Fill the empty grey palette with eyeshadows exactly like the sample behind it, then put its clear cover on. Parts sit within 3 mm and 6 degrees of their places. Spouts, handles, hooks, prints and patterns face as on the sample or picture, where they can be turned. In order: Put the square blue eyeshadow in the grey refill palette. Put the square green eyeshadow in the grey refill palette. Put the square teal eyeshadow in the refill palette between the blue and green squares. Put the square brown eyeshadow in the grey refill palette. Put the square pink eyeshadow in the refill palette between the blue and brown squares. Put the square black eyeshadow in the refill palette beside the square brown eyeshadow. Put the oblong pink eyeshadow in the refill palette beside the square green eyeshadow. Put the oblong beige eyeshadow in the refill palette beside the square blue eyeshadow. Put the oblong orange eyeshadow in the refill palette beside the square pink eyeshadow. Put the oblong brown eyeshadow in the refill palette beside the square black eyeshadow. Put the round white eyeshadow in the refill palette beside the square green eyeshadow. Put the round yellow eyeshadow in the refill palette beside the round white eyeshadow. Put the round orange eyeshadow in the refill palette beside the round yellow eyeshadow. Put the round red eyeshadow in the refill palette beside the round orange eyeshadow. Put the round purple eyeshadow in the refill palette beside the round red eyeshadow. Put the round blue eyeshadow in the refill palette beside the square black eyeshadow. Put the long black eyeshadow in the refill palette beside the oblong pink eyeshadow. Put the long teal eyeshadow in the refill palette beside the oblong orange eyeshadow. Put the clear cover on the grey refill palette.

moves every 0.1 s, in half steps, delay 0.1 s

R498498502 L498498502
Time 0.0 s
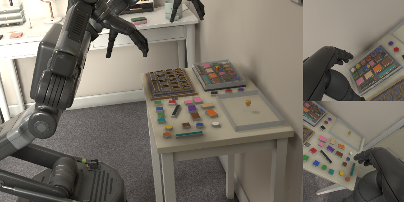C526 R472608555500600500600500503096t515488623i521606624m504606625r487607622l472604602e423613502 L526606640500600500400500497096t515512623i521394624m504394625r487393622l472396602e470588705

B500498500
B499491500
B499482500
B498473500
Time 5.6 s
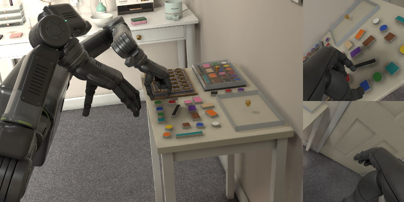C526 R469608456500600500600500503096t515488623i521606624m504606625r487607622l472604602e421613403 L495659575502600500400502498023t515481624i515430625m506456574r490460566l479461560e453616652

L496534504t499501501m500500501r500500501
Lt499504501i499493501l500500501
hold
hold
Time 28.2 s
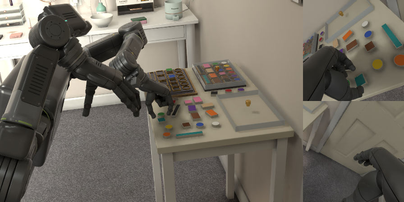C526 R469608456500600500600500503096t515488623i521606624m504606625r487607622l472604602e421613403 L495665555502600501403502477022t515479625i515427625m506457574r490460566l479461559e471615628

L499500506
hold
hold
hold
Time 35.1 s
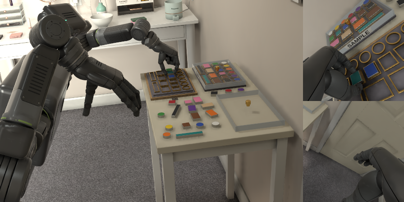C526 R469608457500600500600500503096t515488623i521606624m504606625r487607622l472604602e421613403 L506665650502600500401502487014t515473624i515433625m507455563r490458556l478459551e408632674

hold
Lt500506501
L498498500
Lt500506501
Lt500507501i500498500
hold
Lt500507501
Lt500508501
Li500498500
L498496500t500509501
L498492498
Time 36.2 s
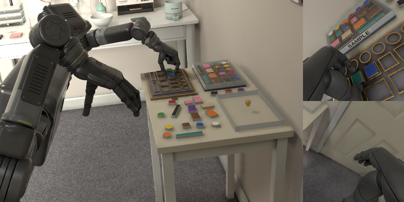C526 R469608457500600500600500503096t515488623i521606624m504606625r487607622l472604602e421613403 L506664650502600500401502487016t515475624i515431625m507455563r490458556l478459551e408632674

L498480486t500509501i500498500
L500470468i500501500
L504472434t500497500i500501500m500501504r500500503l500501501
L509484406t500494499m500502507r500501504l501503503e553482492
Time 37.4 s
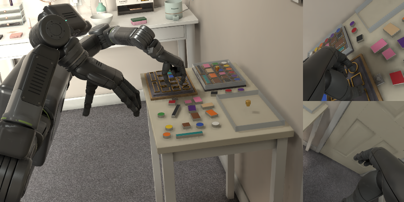C526 R469608456500600500600500503096t515488623i521606624m504606625r487607622l472604602e421613403 L511660605502600500401502485018t515477625i515430625m507457573r490459565l479461558e437624664

L508500382l500500501e593478428
L510498382500498500500e590480422
L510498382e587482412
L510498384500498500500e579482407
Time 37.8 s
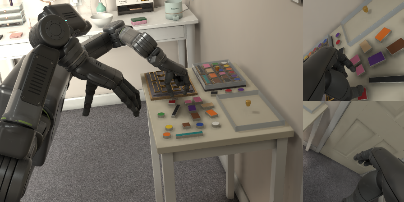C526 R469608456500600500600500503096t515488623i521606624m504606625r487607622l472604602e421613403 L513660583502600501401502484019t515477625i515430625m507457573r490459566l478461560e455619651

L510498384498498500500e569484405
L508500384498498498500
L509500388
L508506398500498500500
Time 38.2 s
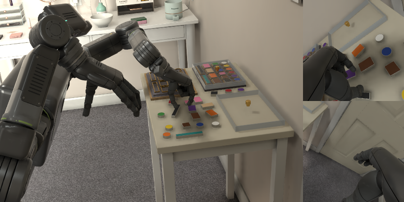C526 R469608456500600500600500503096t515488623i521606624m504606625r487607622l472604602e421613403 L515660560502600500402502482019t515477625i515430625m507457573r490459566l478461560e469616633

L505516424
L501524454e519506454
L500520482
hold
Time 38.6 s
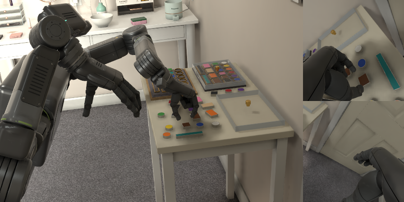C526 R469608456500600500600500503096t515488623i521606624m504606625r487607622l472604602e421613403 L516664544502600501402502481019t515477625i515430625m507457573r490459566l478461560e476617618

hold
hold
hold
hold
hold
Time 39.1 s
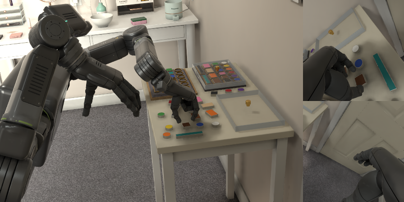C526 R469608456500600500600500503096t515488623i521606624m504606625r487607622l472604602e421613403 L516665543502600501402502482019t515477625i515430625m507457573r490459566l478461560e476617617

L497498506
hold
hold
hold
L498510500
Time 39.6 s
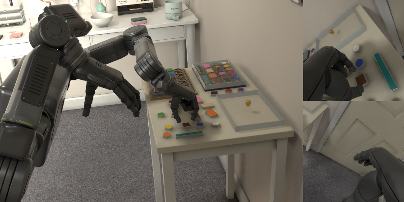C526 R469608456500600500600500503096t515488623i521606624m504606625r487607622l472604602e421613403 L516665544502600501402502482019t515477625i515430625m507457573r490459566l478461560e476617618

L498520500
L498528500
L498524502
L498514502
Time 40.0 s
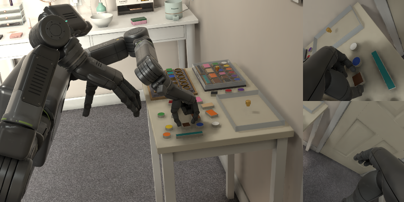C526 R469608456500600500600500503096t515488623i521606624m504606625r487607622l472604602e421613403 L516669544502600501402502482019t515477625i515430625m507457573r490459566l478461560e477619617

hold
hold
Lt500494500i500504500
hold
Li500504500
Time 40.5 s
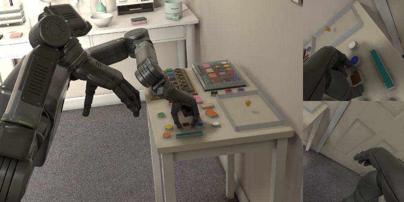C526 R469608456500600500600500503096t515488623i521606624m504606625r487607622l472604602e421613403 L516670544502600501402502482018t515477625i515431625m507457573r490459566l478461560e477620618

Lt500494499i500504500
Li500504500
Lt500496499i500503499
Lt500493498i501507498m500499498r500500498l501500498
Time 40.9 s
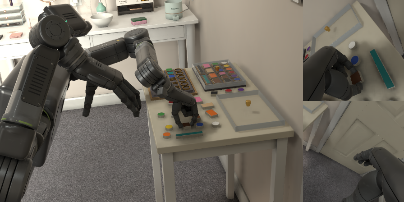C526 R469608456500600500600500503096t515488623i521606624m504606625r487607622l472604602e421613403 L516670544502600501402502482011t515472625i515434626m507457573r490459566l478461560e477620618

Lt500492498i501508498m500500497r500500497
L497490508t500491498i501508498m500500497l501500497
L497474522m500500497r500500497l501500497
L494466550m500500497r500500497
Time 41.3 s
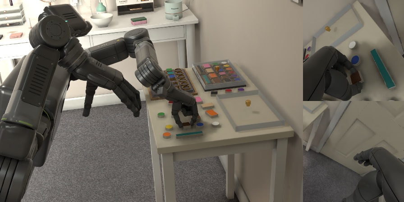C526 R469608456500600500600500503096t515488623i521606624m504606625r487607622l472604602e421613403 L516669544502600501402502482010t515471624i515435625m507457571r490459563l479461557e477620618

L492474586498502498500t501492498m500500497l500500498e462490582
L489488613m500500497r500500497l500500498
L489496626500504500500
L489496626m500500497r500499497l500499498
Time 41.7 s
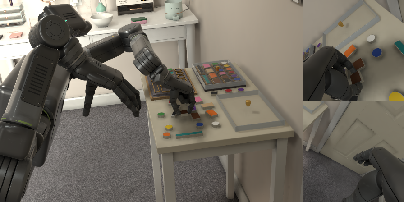C526 R469608456500600500600500504096t515488623i521606624m504606625r487607622l472604602e421613403 L515665561503600500402503482010t515471624i515435625m507457567r491460560l479461554e470618631

L489492626e422514600
L488484623500502500500e412506594
L488476623500504500500m500499498r499499498l500499499
L488472623
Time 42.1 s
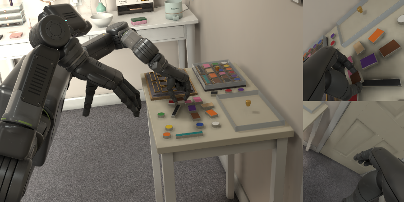C526 R469608456500600500600500503096t515488623i521606624m504606625r487607622l472604602e421613403 L513664584503600500401503485010t515471624i515435625m507457564r491459558l479460552e456621651

L490476622500504500500
L490484622m500499499r500499499l500499499
L488494619
L490504602500502500500e423516535
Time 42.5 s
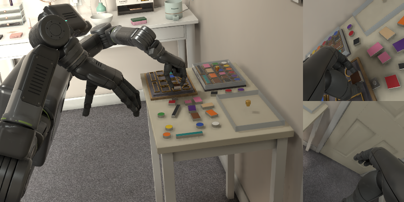C526 R469608456500600500600500503096t515488623i521606624m504606625r487607622l472604602e421613403 L511660608503600500401503487011t515471624i515435625m507455562r490458556l478459551e437624664

L493514576
L495514544
L496510518502500500500
hold
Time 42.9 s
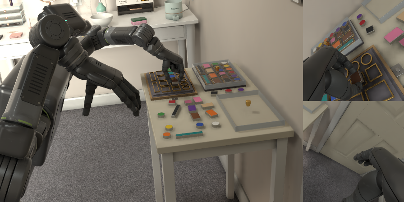C526 R469608457500600500600500503096t515488623i521606624m504606625r487607622l472604602e421613403 L510662621502600500401502488011t515471624i515435625m507455562r490457556l478458551e425627670

hold
hold
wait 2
L500496498
hold
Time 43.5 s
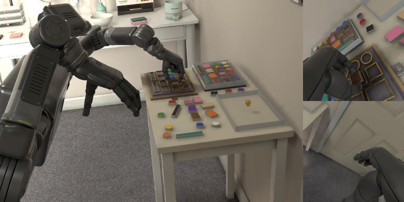C526 R469608456500600500600500503096t515488623i521606624m504606625r487607622l472604602e421613403 L510663621502600501401502488011t515471624i515435625m507455562r490457556l478458551e425627670

L498496498
hold
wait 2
L498502500498500500500
L496504500
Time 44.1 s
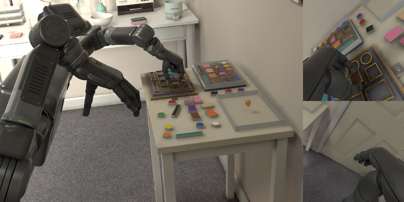C526 R469608456500600500600500503096t515488623i521606624m504606625r487607622l472604602e421613403 L510662621502600501401502488011t515471624i515435625m507455562r490457556l478458551e425627670

L496508502
L498508502
L498506500
hold
